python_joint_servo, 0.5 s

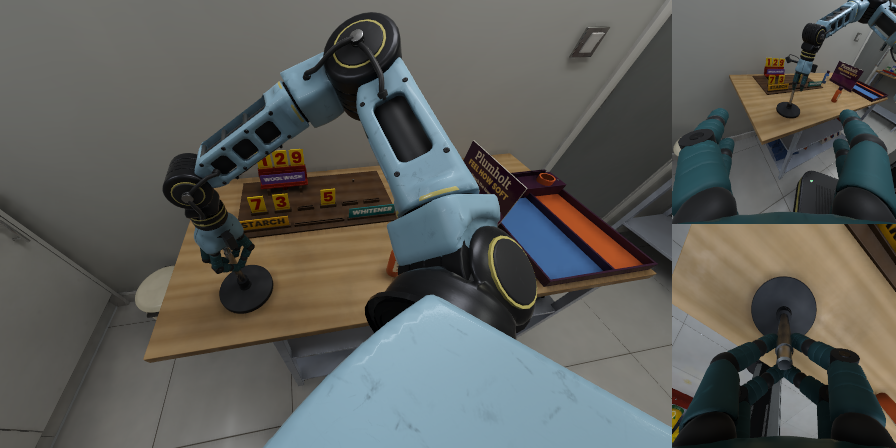R joints -56 145 43 105 -67 61 -33, 466 -179 972, 0 0 -100, -8 -100 0, 9, tips 19 -12 130, 19 13 131, -19 4 127, -19 -5 128. L joints 9 54 10 100 -53 83 -143, 454 262 1114, 19 -95 -26, -95 -24 18, 112, tips 19 66 131, 19 -66 131, -19 -66 131, -19 66 131. Torso joints 727. Base. Head -54 47. Camera 100 -63 1427, 40 -55 -73, -81 -59 0
right.servo_j([-0.974, 2.529, 0.756, 1.828, -1.161, 1.067, -0.583])
right.gripper.move(0.009)
right.move_thumb(0.019, -0.012, 0.130)
right.move_index(0.019, 0.013, 0.131)
right.move_middle(-0.019, 0.004, 0.127)
right.move_ring(-0.019, -0.005, 0.128)
left.servo_j([0.165, 0.949, 0.170, 1.749, -0.933, 1.450, -2.492])
left.gripper.move(0.112)
left.move_thumb(0.019, 0.066, 0.131)
left.move_index(0.019, -0.066, 0.131)
left.move_middle(-0.019, -0.066, 0.131)
left.move_ring(-0.019, 0.066, 0.131)
torso.move(0.727)
base.move(0.000, 0.000, 0.000)
head.move(-0.941, 0.822)

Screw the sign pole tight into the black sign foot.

right.servo_j([-1.032, 2.586, 0.813, 1.740, -1.150, 1.096, 0.757])
right.gripper.move(0.000)
right.move_thumb(0.019, 0.014, 0.115)
right.move_index(0.019, -0.027, 0.103)
right.move_middle(-0.019, -0.025, 0.105)
right.move_ring(-0.019, 0.025, 0.106)
left.servo_j([0.162, 0.949, 0.172, 1.751, -0.933, 1.450, -2.492])
head.move(-0.940, 0.822)
